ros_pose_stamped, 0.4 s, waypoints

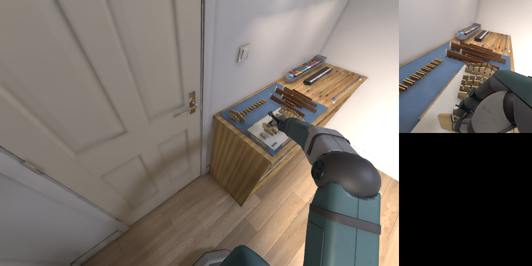R 675 466 940, 2 54 -84, 100 -1 2, 0, tips 15 39 124, 21 54 125, 4 54 126. Base. Head 52 49. Camera -12 234 1562, 41 52 -75, 78 -62 0
pose: {position: {x: 0.6745, y: 0.4661, z: 0.9399}, orientation: {x: -0.680, y: -0.678, z: -0.204, w: 0.191}}
gripper: {position: 0.0000}
thumb: {thumb_x: 0.0154, thumb_y: 0.0390, thumb_z: 0.1241}
index: {index_x: 0.0212, index_y: 0.0539, index_z: 0.1253}
middle: {middle_x: 0.0043, middle_y: 0.0538, middle_z: 0.1255}
base: {forward: 0.0000, left: 0.0000, turn_left: 0.000}
head: {pan: 0.900, tilt: 0.849}

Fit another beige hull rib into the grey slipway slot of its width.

pose: {position: {x: 0.6822, y: 0.4569, z: 0.9046}, orientation: {x: -0.677, y: -0.684, z: -0.204, w: 0.179}}
thumb: {thumb_x: 0.0160, thumb_y: 0.0462, thumb_z: 0.1223}
index: {index_x: 0.0203, index_y: 0.0498, index_z: 0.1241}
middle: {middle_x: 0.0047, middle_y: 0.0507, middle_z: 0.1244}
